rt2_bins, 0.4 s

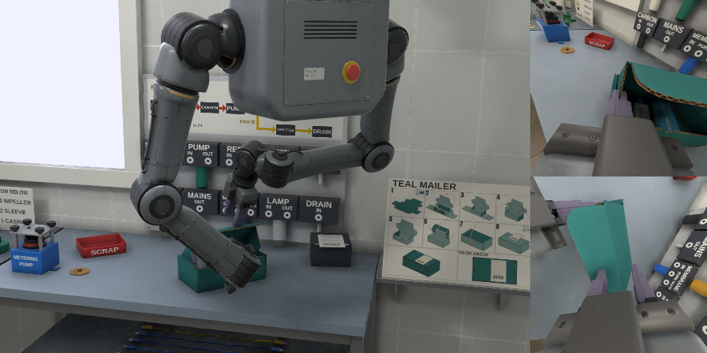R 363 -28 197, 45 -1 -89, 89 -1 45, 45. L 370 82 94, 95 1 -32, 1 -100 2, 2. Base. Camera -1215 853 731, 83 -51 -23, -53 -85 1

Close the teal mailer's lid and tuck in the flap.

0 127 127 110 127 91 129 131 128 128 128 128 128 128 255 128 128 128
